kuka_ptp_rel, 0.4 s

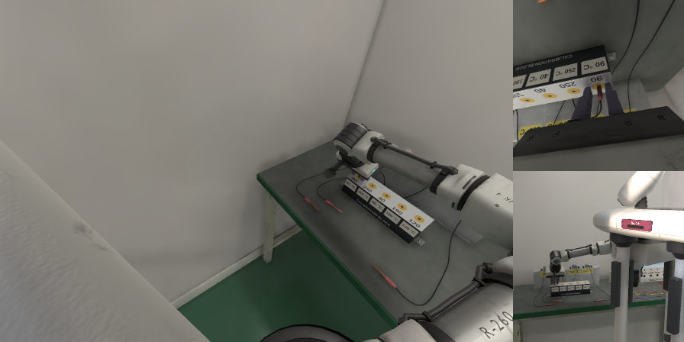R joints 40 102 -98 104 65 -79 91, 844 50 89, 52 -22 -83, 38 93 -1, 24. Torso joints 581. Base. Camera 238 47 577, 60 41 -69, 56 -83 0

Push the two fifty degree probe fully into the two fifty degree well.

PTP_REL {A1 0.93, A2 0.82, A3 3.48, A4 0.95, A5 3.35, A6 -2.15, A7 1.13}
